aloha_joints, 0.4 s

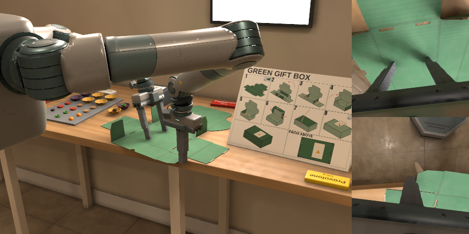R joints 95 36 -124 110 -97 60 -106, 541 -201 15, 0 0 -100, -1 100 0, 0. L joints 83 21 -104 83 92 -59 -28, 650 24 17, 0 -25 -97, 100 1 0, 85. Torso joints 779. Base. Camera -347 -951 633, 70 61 -37, 65 -76 -3
[1.442, 0.365, -1.821, 1.454, 1.607, -1.032, -0.496, 0.66, 1.662, 0.630, -2.165, 1.923, -1.694, 1.040, -1.843, 0.00, 0.779, 0.000, 0.000, 0.000]

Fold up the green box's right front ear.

[1.428, 0.362, -1.825, 1.445, 1.599, -1.019, -0.499, 0.66, 1.669, 0.613, -2.151, 1.928, -1.683, 1.053, -1.828, 0.00, 0.778, 0.000, 0.000, 0.000]
